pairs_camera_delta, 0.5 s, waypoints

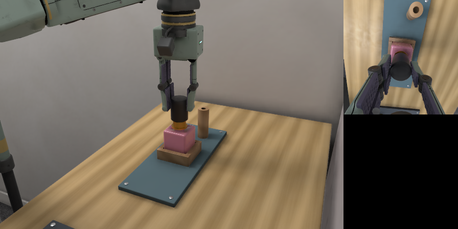R 15 -29 657, 2 91 42, 95 12 -30, 34. Camera 388, -2 -91 -42

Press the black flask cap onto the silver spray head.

position x=+0 y=+18 z=+8 rotation rx=+0.1 ry=+0.0 rz=+0.0 grip=-9
